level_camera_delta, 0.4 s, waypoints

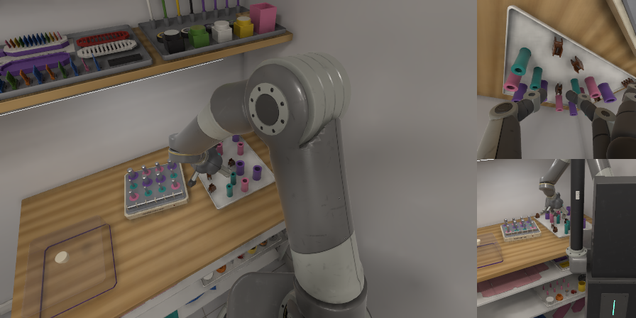R -80 669 541, 24 86 44, -83 -6 56, 35, tips 0 -30 176, 30 124 157, 0 28 178, -30 124 157. Base. Camera 778, 0 75 66, 100 0 0

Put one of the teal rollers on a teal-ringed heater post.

R489500578497485505501t500500500i500501500m500501500r500501500
